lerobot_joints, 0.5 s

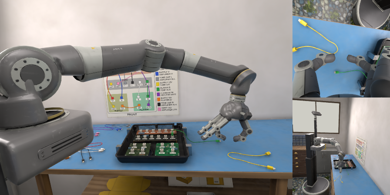R joints 14 82 -57 52 -91 -96 35, 621 -393 86, -11 14 -98, -43 89 17, 32, tips 0 -29 158, 30 122 159, 0 26 161, -30 121 160. Torso joints 892. Base. Camera -128 -424 437, 85 50 -19, 49 -87 -8
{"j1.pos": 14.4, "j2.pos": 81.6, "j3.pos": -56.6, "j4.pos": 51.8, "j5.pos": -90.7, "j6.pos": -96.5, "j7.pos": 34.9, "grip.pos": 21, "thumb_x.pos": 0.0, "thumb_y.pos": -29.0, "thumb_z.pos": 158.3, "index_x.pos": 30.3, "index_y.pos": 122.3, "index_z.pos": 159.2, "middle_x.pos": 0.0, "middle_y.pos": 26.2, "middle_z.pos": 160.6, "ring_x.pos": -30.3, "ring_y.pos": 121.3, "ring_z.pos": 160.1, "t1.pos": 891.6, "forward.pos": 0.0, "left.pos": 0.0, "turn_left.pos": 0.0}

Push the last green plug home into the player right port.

{"j1.pos": 6.0, "j2.pos": 82.9, "j3.pos": -63.7, "j4.pos": 47.1, "j5.pos": -100.4, "j6.pos": -98.5, "j7.pos": 19.1, "grip.pos": 9, "thumb_x.pos": 0.0, "thumb_y.pos": -21.3, "thumb_z.pos": 157.2, "index_x.pos": 30.3, "index_y.pos": 123.2, "index_z.pos": 157.8, "middle_x.pos": 0.0, "middle_y.pos": 16.0, "middle_z.pos": 158.5, "ring_x.pos": -30.3, "ring_y.pos": 124.2, "ring_z.pos": 157.2, "t1.pos": 891.6, "forward.pos": 0.0, "left.pos": 0.0, "turn_left.pos": 0.0}
